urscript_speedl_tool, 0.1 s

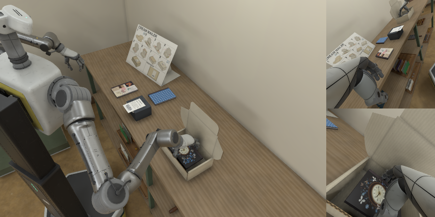R 105 1011 716, 3 100 2, 83 -4 55, 104, tips 8 -14 131, 26 106 135, 7 108 135, -11 108 132. L -587 918 1309, 0 100 0, -100 0 0, 43, tips 14 -21 134, 25 -81 135, 7 -81 135, -11 -81 131. Base. Camera 1056, 0 70 71, 100 1 0

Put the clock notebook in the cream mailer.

speedl(in_tool([0.001, -0.008, 0.069, 0.00, 0.00, 0.00]), a=5) # right
rq_move(36) # right
set_thumb([0.000, 0.000, 0.000]) # right
set_index([0.000, 0.000, 0.000]) # right
set_middle([0.000, 0.000, 0.000]) # right
set_ring([0.000, 0.000, 0.000]) # right
speedl(in_tool([0.000, 0.000, 0.000, 0.00, 0.00, 0.00]), a=5) # left
rq_move(149) # left
set_thumb([0.000, 0.000, 0.000]) # left
set_index([0.000, 0.000, 0.000]) # left
set_middle([0.000, 0.000, 0.000]) # left
set_ring([0.000, 0.000, 0.000]) # left
set_base([0.000, 0.000, 0.00])
